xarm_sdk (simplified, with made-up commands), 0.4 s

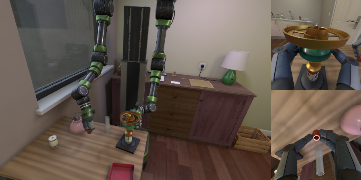R 573 -161 851, -1 0 -100, -62 -79 1, 17, tips 0 -17 145, 12 16 146, -12 17 146. L 550 83 921, 98 -19 0, -19 -98 0, 67, tips 0 43 145, 12 -38 146, -12 -44 146. Base. Camera 1175 179 1420, -91 -11 -41, -14 99 6
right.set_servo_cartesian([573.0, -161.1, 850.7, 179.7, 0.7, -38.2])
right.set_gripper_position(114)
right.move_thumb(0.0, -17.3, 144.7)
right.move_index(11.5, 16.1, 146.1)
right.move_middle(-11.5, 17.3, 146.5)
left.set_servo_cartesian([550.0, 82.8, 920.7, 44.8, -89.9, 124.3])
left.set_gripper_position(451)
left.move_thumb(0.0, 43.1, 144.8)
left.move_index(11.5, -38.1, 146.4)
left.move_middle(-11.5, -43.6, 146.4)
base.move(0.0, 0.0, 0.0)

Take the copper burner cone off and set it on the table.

right.set_servo_cartesian([574.4, -176.6, 791.7, 179.6, 0.5, -39.7])
right.set_gripper_position(15)
right.move_thumb(0.0, -10.9, 142.6)
right.move_index(11.5, 11.5, 144.9)
right.move_middle(-11.5, 11.4, 145.0)
left.set_servo_cartesian([549.5, 84.7, 919.7, 187.7, -90.0, -18.5])
left.set_gripper_position(349)
left.move_thumb(0.0, 1.8, 133.1)
left.move_index(11.5, -9.9, 140.0)
left.move_middle(-11.5, -8.8, 137.5)
